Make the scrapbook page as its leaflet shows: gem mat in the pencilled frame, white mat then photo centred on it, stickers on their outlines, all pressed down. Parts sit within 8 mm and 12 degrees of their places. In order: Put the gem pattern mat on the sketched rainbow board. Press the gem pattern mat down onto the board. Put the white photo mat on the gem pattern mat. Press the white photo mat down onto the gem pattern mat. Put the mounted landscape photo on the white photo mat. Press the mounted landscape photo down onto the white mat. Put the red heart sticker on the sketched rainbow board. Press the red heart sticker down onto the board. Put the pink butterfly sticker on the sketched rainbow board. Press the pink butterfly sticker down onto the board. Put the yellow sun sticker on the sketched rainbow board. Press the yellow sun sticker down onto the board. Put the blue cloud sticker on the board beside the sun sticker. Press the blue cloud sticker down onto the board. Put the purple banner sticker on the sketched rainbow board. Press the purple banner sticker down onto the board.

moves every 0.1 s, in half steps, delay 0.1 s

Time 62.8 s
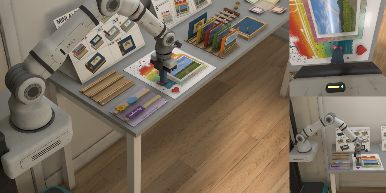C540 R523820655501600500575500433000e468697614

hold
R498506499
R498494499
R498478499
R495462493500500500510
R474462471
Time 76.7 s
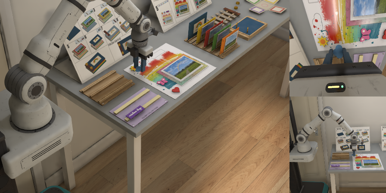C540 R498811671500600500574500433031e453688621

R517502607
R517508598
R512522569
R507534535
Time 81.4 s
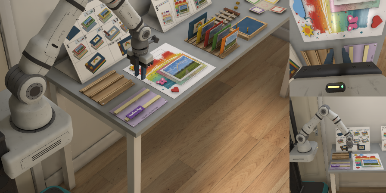C540 R497810644500600501574500433026e452677607

R489492394
R489494394500500500506
R490494392
R492494393499500502504
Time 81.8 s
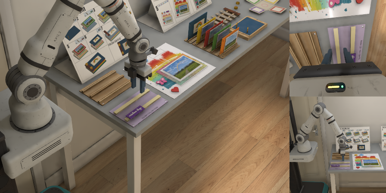C540 R495808620500600501574500433037e451671594

R492498402497500501500
R492504413
R496516442
R498524472
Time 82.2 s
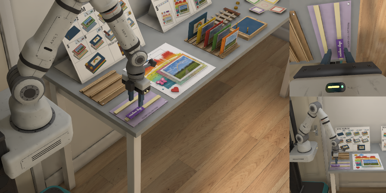C540 R494809602500600500574500433041e452668585

R500522491
R499514497
hold
hold
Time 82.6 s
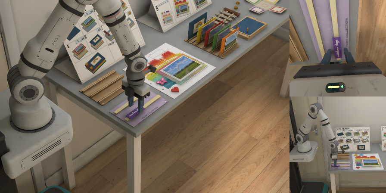C540 R494813601500600500574500433041e455670586

hold
hold
R502512501
R502524501
R501528503
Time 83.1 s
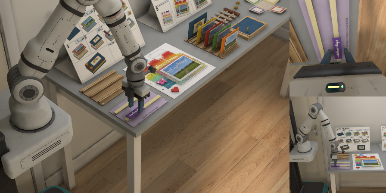C540 R494815601500600500574500433041e457672587

R499524502
R500514500
hold
R500500500
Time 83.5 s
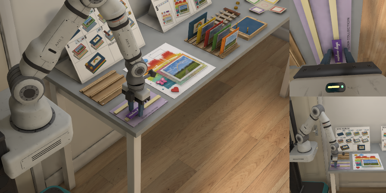C540 R494819601500600500574500433041e459674588

R500500500500500500475
R500500500
hold
hold
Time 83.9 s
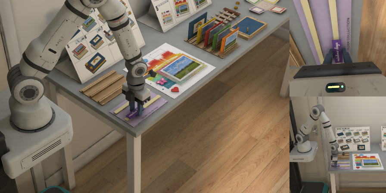C540 R494819601500600500574500433028e459674588

hold
hold
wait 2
R500482500
R501466507
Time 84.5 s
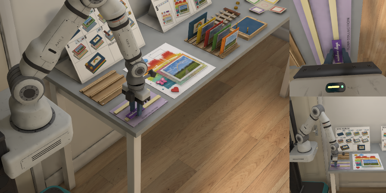C540 R494817601500600500574500433027e458673587

R506462537
R515470568
R521484591
R522494599
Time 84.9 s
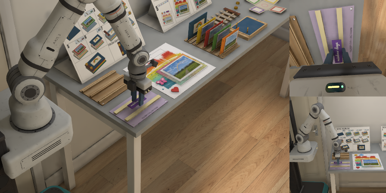C540 R497811614500600499574500433027e454672592

R523500601
R522500603
R522500603
R523500601
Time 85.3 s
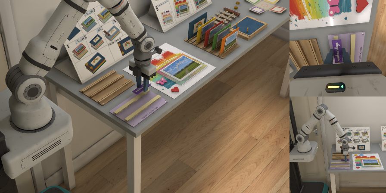C540 R501811636500600499574500433027e455678604

R523500601
R523500601
R523500601
R523500601
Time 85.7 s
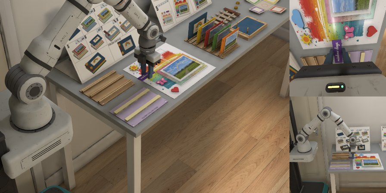C540 R506811658500600499574500433027e457686615

R523500601
R523500601
R523498601
R523498601
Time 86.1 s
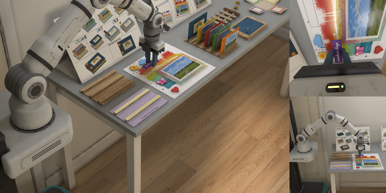C540 R511811681499600499574500433027e459698626

R522500603
R523502601
R523506597
R519512586
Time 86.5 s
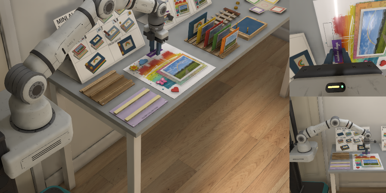C540 R516812702499600499574500433027e461717636

R512524556
R506530528
R503524508
R501516503
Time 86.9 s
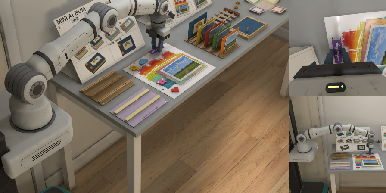C540 R517817710499600500574500433027e462731641

hold
hold
R501498498
hold
R500500500
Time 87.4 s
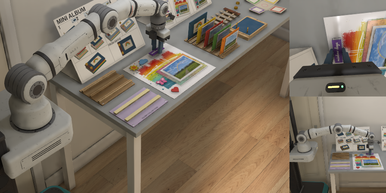C540 R518818710500600500574500433027e462732641

hold
R500502500
R503508499
R503514499
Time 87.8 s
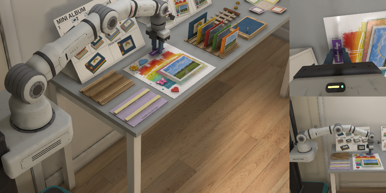C540 R518819710500600500574500433027e462733641

R502514501
R500510500501500498510
R500504500501500498509
R500500500500500500500
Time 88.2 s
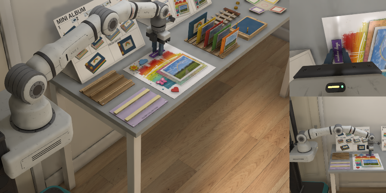C540 R518821710500600500574500433035e462734641

R500502500
R500494500
R500480500
R498474499500500500464
